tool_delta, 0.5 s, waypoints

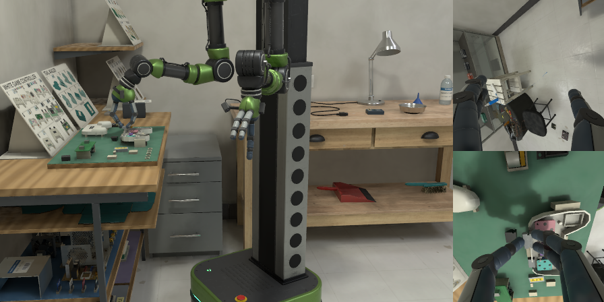R -402 394 1906, 0 99 -11, 100 1 6, 11, tips 0 -15 145, 12 13 147, -12 13 147. L 46 343 1353, -17 81 -56, 25 59 77, 126, tips 0 75 145, 12 -74 147, -12 -74 147. Base. Camera 474, 0 26 97, 100 1 0

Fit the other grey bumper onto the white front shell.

R500502503499499505489t500505498i500496499m500497499 L500500500 B500500500
